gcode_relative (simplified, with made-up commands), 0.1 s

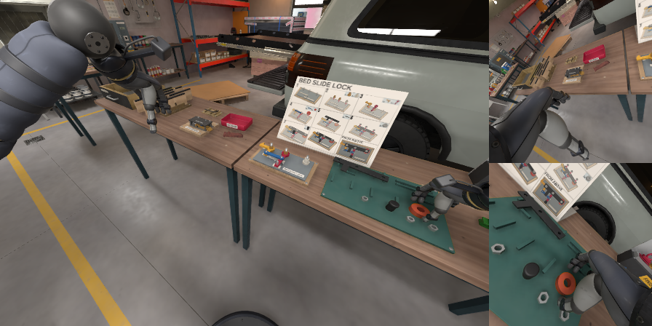R 387 -566 22, 0 1 -100, 89 -45 0, 60, tips 15 10 124, 24 86 126, 6 84 126, -10 40 66, -21 39 60. L 574 203 249, 0 0 -100, -100 0 0, 96, tips 15 12 123, 21 -106 124, 4 -106 125, -13 -107 122, -28 -104 102. Base. Camera 134 -5 453, 75 -5 -66, -6 -100 0

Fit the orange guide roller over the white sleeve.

T1 G91 G1 X0.1 Y0.0 Z-1.4 A0.0 B0.0 C0.0 S51.5
T1 M100 (index) 0.0 -1.4 0.0
T1 M100 (middle) 0.0 -1.1 0.0
